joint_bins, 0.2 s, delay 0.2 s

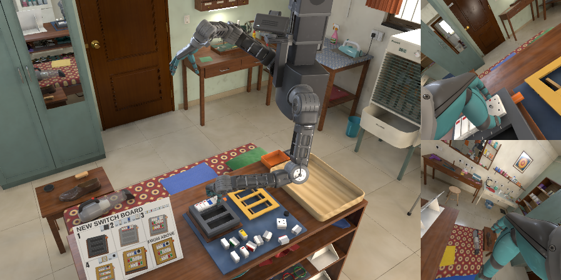R joints 123 8 -90 68 -94 88 -120, 587 39 688, 0 0 -100, 100 0 0, 96, tips 15 -12 123, 21 106 124, 4 106 125, -13 107 122. L joints 3 25 0 87 58 -76 -70, 469 304 79, 0 2 -100, -42 91 2, 25, tips 15 -18 124, 15 -71 124, 7 -45 63, -10 -43 56. Torso joints 540. Base. Camera 648 1582 1380, -10 -81 -58, -99 12 0

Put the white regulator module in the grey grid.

128 128 128 128 128 128 128 255 128 128 128 128 128 128 128 128 128 128 128 128 128 128 128 128 128 128 128 29 125 151 137 125 107 137 128 128 128 128 128 128 128 128 128 128
